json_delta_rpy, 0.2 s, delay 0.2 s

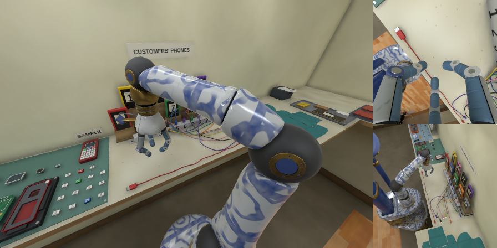R 351 76 95, 1 3 -100, 52 -85 -2, 35, tips 0 -26 147, 22 13 147, -22 13 147. Base. Head -26 35. Camera 19 112 418, 74 -36 -57, -44 -90 0

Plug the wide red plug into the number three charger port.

{"arm": {"position": {"x": -16.6, "y": 29.2, "z": -15.9}, "rotation": {"roll": -0.4, "pitch": 0.3, "yaw": -11.4}}}
